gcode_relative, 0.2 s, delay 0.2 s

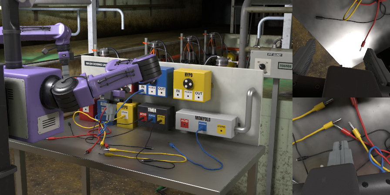R 399 -181 133, -26 -2 -97, -7 100 -1, 3. L 488 141 274, 6 -5 -100, -73 -68 -1, 94. Base. Camera -1001 -1210 610, 83 51 -22, 52 -86 0

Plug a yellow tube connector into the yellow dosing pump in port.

T1 G91 G1 X0.8 Y10.3 Z-8.2 A0.0 B-0.2 C5.9 S6.6
T2 G91 G1 X-9.5 Y20.6 Z1.8 A2.5 B1.0 C-3.7 S93.5
